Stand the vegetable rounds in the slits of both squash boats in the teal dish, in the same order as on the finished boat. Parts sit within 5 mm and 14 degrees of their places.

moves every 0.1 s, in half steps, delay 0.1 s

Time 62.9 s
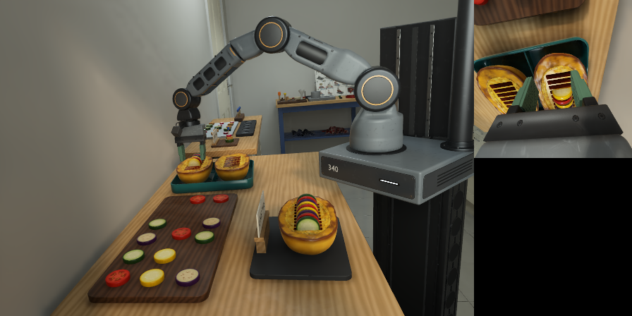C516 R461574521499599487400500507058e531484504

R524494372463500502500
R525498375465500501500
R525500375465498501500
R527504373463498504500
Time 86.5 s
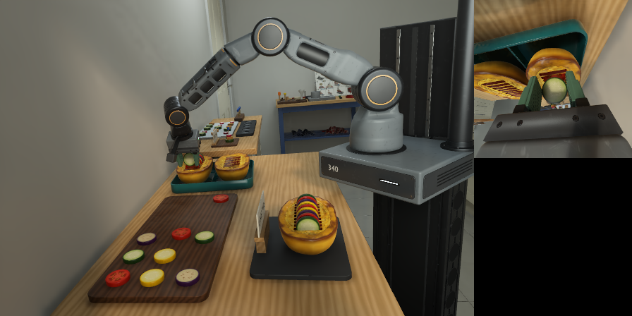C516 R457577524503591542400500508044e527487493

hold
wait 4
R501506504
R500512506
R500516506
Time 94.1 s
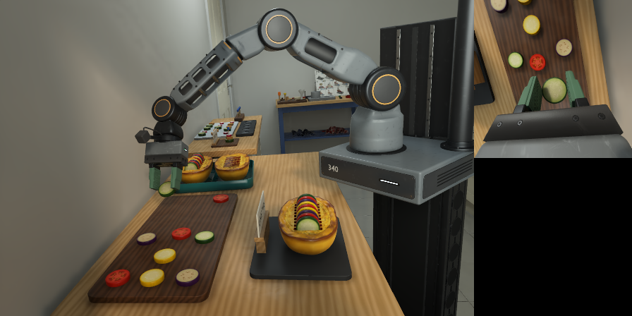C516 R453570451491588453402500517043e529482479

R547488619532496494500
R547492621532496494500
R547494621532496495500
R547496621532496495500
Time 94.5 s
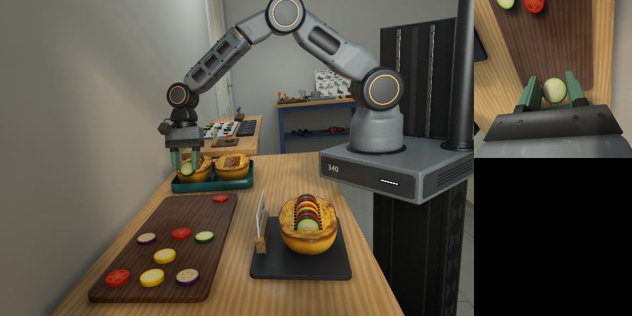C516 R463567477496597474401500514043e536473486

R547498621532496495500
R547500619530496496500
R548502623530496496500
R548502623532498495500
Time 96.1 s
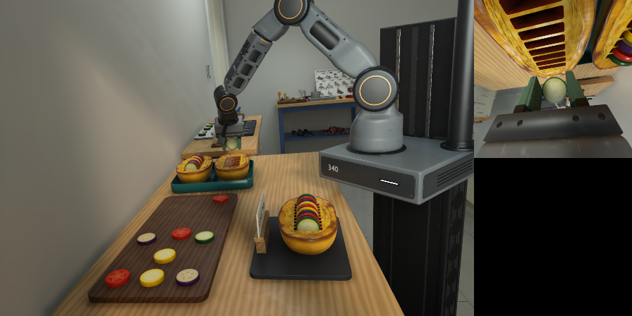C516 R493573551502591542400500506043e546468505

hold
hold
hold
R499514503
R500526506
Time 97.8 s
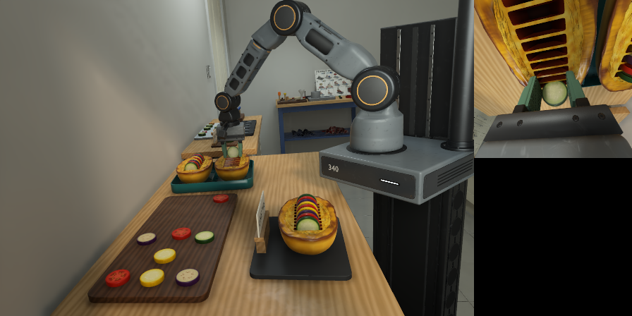C516 R493581551500600502400500506044e544474515

hold
R500502500
hold
hold
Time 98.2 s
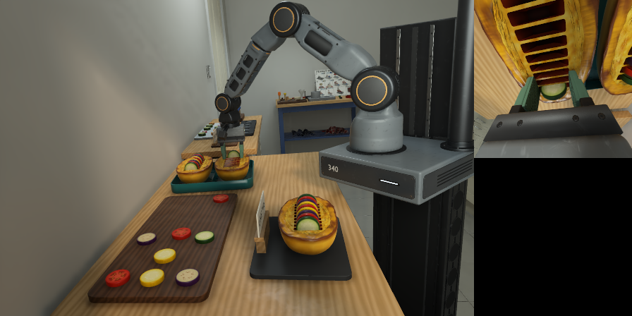C516 R493583550500600500400500506052e544475516

hold
hold
R500484500500500500506
R500470494496500499500
R496462463485500501500
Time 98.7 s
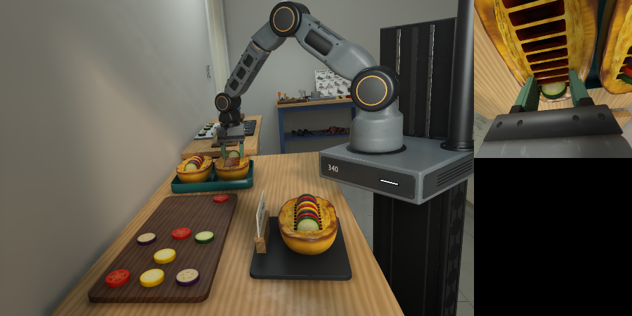C516 R493581550500600500400500506052e545474516

R489460430473500503500
R486470395463500502500
R483482375456500502500
R480494365452500501500
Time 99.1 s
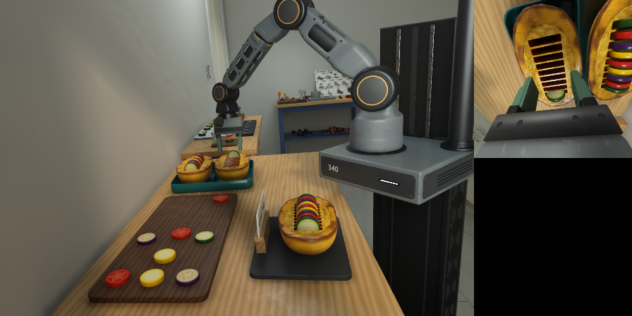C516 R491574540499599486400499506058e547470512

R480502365450500502500
R482510365450500502500
R481516369453500503500
R483528381451500504500
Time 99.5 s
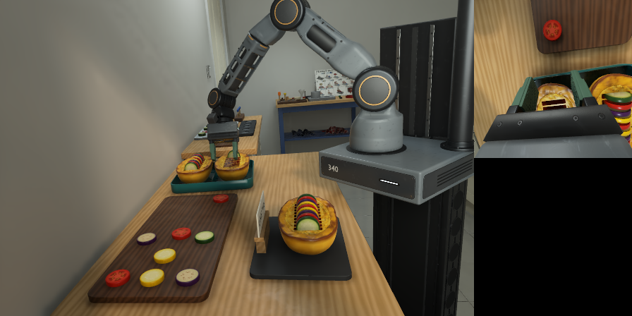C516 R486573507497586449400500506058e543471507

R486536397450500502500
R490542425456500502500
R493546449465500503500
R497540473477500501500
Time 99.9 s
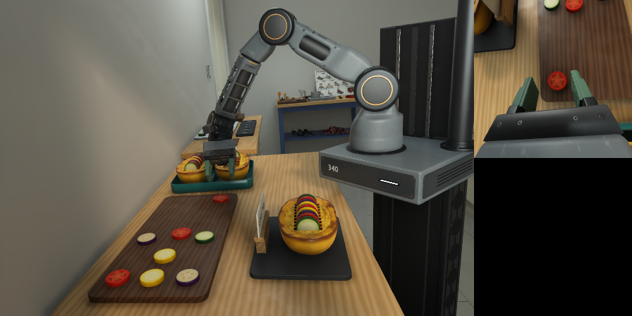C516 R483579486496566425400500506058e533481506

R499526490
R501514497
R502506499498500501500
hold
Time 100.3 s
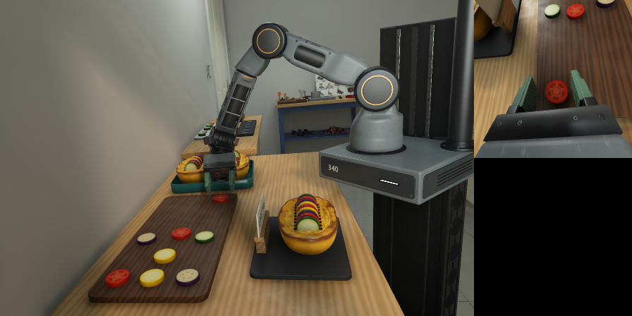C516 R483586481495555417400500506058e529489507

hold
hold
hold
hold
R499512498
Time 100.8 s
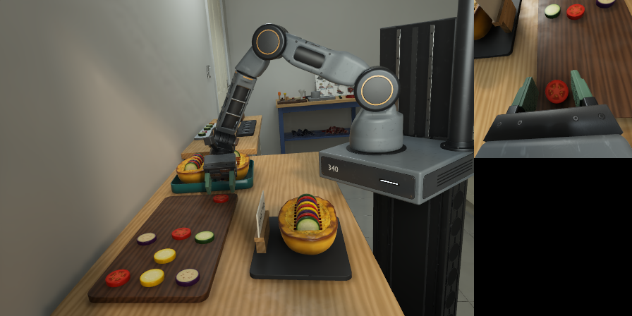C516 R483587481495554416400500506058e529489507

R497526497500500500497
R497526497
R499520498
R500510500
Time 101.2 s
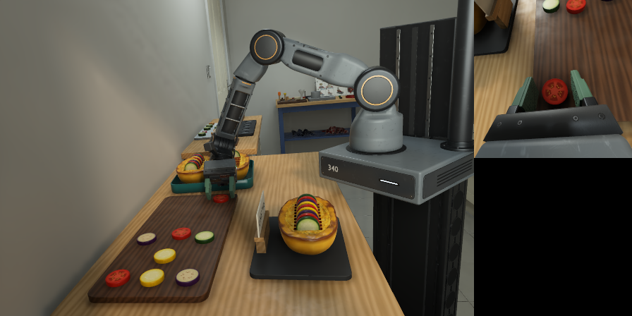C516 R482591481495554416400500506058e527492507

hold
R500504500502500499497
hold
R502504499499500498497
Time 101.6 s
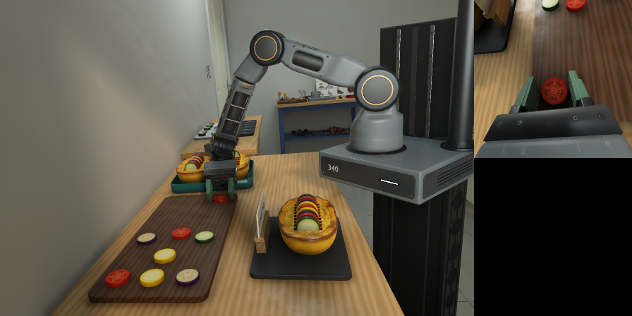C516 R482591481495554416400499506052e527493507

hold
R500504500501500497497
hold
R501504497500500500497
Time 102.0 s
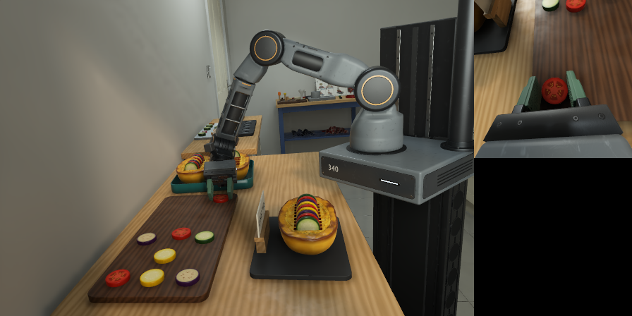C516 R482591481495554416400500506046e527493507

hold
hold
R502492499512500498497
R501478502524500496500
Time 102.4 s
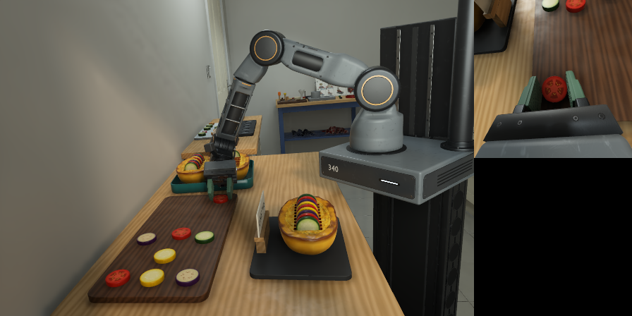C516 R482591481495555417400499506044e527493507

R502454512537502498500
R506438530546502497500
R508436556549500496500
R512442578551498495500
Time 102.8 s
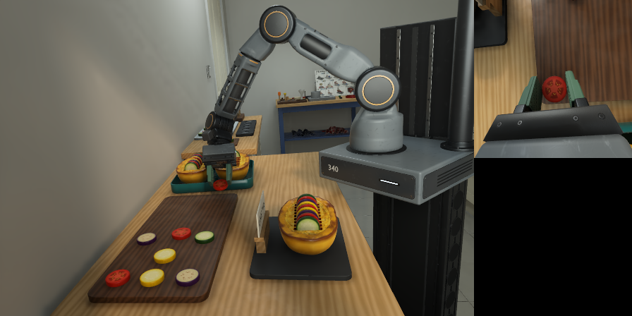C516 R483581485496577436400500506043e534479502

R515454594552500497500
R516466602552500497500
R515478607551500495500
R516486609551500495500
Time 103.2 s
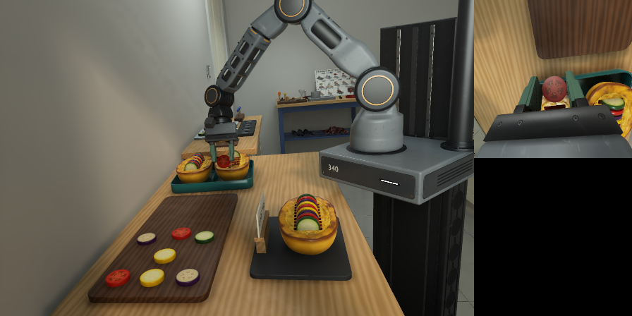C516 R486572506498596471400500506043e545467501

R516494611552500497500
R519502612554500497500
R517510606553500495500
R516516596551500495500
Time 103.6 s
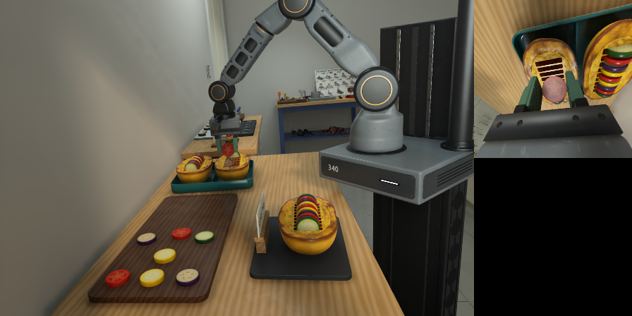C516 R490571530500600509400500506043e548465502

R512522578546500497500
R509524558539500497500
R506522536525500498500
R504518518512500498500
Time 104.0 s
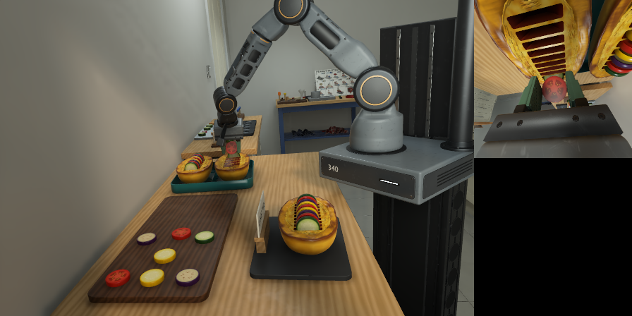C516 R492575545502592539400500506043e545468504

R503510508
hold
R502502499
hold
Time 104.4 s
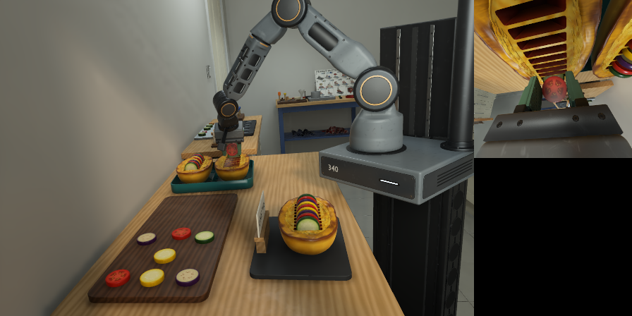C516 R492577547502591542400500506043e544469504

hold
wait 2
R499504504
R500510506498500501500
R500516506
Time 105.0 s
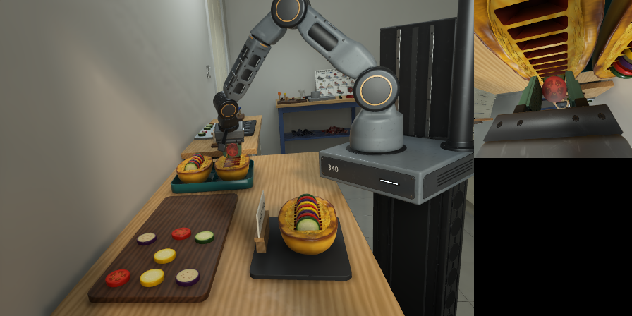C516 R493578548503591542400500506043e544470504

R501516502498500501500
R499514498485500501500
R499510498471500501500
R500506500463500502500
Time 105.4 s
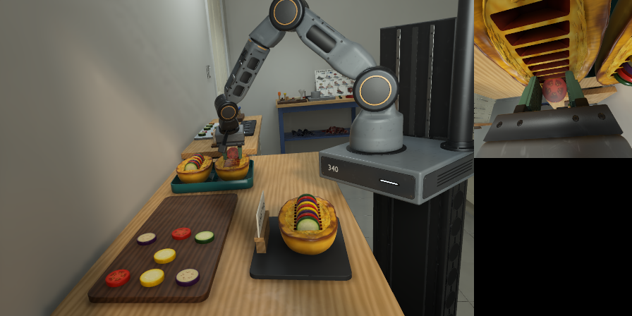C516 R493581548502594534400500506043e543471506

R499506498461500503500
R499508498463500502500
R499510498465500501509
R499510498477500501500
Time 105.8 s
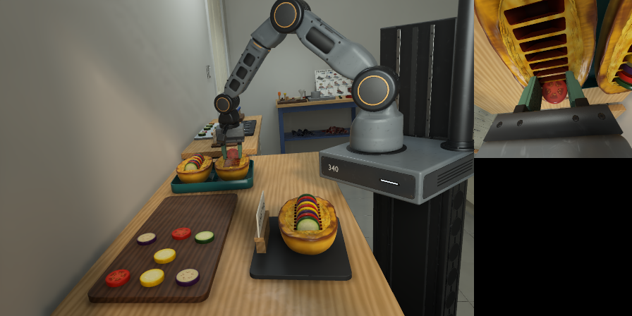C516 R493582547501599510400500506043e544472512

hold
hold
hold
hold
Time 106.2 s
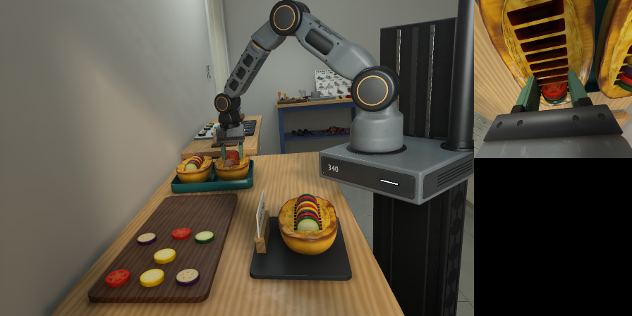C516 R492583547500600500400500506052e544474515

hold
hold
hold
hold
